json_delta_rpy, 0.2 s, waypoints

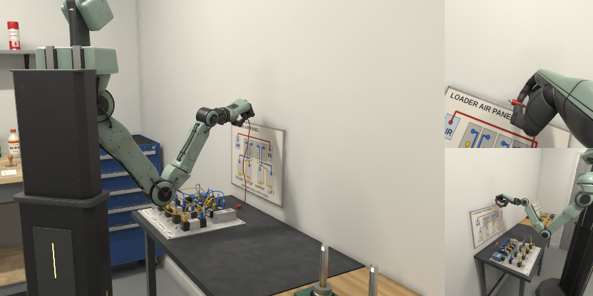R 647 -408 418, 76 -29 -58, 40 -50 77, 1, tips 24 41 129, 24 68 131, 8 54 76, -14 52 67. Base. Camera -1187 -768 651, 95 24 -19, 25 -97 0

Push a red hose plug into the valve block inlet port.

{"arm": {"position": {"x": -51.0, "y": -44.9, "z": -21.3}, "rotation": {"roll": 0.1, "pitch": 0.5, "yaw": 0.0}, "grip": 0.00, "thumb": {"thumb_x": 0.0, "thumb_y": 9.0, "thumb_z": -4.0}, "index": {"index_x": 1.0, "index_y": -9.0, "index_z": -4.0}, "middle": {"middle_x": 0.0, "middle_y": 0.0, "middle_z": -0.1}, "ring": {"ring_x": 0.0, "ring_y": 0.0, "ring_z": -0.1}}, "base": {"forward": 0.1, "left": 0.0, "turn_left": 0.0}}
